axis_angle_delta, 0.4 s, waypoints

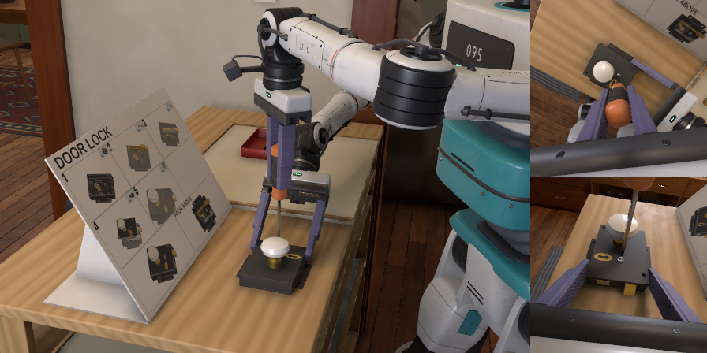R 440 -71 23, 37 73 -57, 89 -46 0, 95. L 454 -49 180, 0 0 -100, 22 -98 0, 29. Base. Camera 673 896 610, -18 -90 -40, -98 19 2

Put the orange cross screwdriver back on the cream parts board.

right position: 0.0 0.1 0.0; rotation: 0.54 -0.52 -0.66 0.5; gripper: 11.3
left position: 0.0 0.0 0.7; gripper: 0.1
base: 0.0 0.0 0.0
